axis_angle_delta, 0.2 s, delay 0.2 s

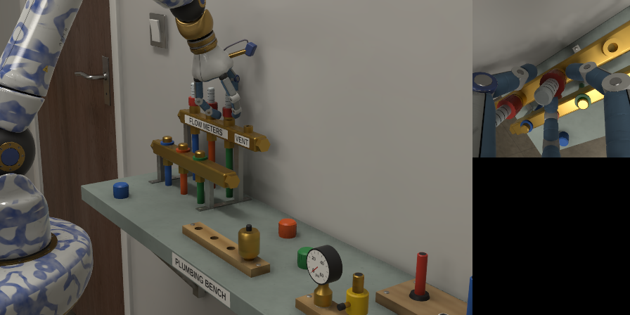R 611 -82 202, 37 -15 -92, -93 -5 -36, 38, tips 0 -27 146, 23 14 147, -23 13 147. Base. Camera -685 -931 541, 81 52 -28, 54 -84 0

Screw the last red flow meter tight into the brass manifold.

position: 0.0 0.0 -0.2; rotation: 0.26 -0.13 -0.96 3.1; gripper: 2.5; thumb: 0.0 0.7 0.1; index: -0.6 -0.4 0.0; middle: 0.6 -0.3 0.0
base: 0.0 0.0 0.0
